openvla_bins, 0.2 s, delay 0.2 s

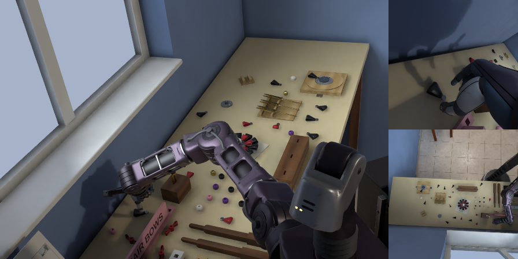R -159 224 1468, 14 83 55, -5 -55 84, 23, tips 12 15 105, 13 64 105, 6 36 62, -8 33 55, -18 33 50. Base. Camera 1021, -13 -82 -55

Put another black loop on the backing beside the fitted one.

128 128 128 128 128 128 74 128 128 128 128 128 128 128 128 128 128 128 128 128 128 128 128 128 128
